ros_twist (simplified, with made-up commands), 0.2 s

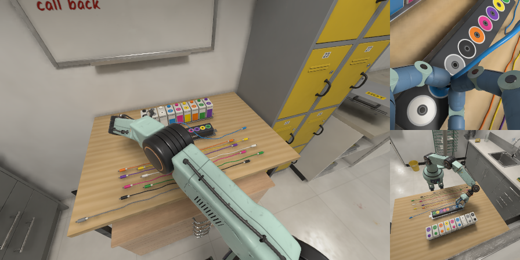R 625 146 81, 20 -77 -61, -96 -27 2, 2, tips 0 -14 132, 3 3 132, -8 6 131. Base. Camera 49 184 646, 68 -23 -70, -32 -95 0

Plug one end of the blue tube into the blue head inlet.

twist: {linear: {x: 0.000, y: 0.001, z: 0.011}, angular: {x: 0.00, y: 0.00, z: 0.00}}
gripper: {position: 0.000}
thumb: {thumb_x: 0.000, thumb_y: 0.009, thumb_z: -0.004}
index: {index_x: -0.005, index_y: -0.006, index_z: -0.004}
middle: {middle_x: 0.010, middle_y: -0.001, middle_z: -0.005}
cmd_vel: {linear: {x: 0.000, y: 0.000}, angular: {z: 0.00}}
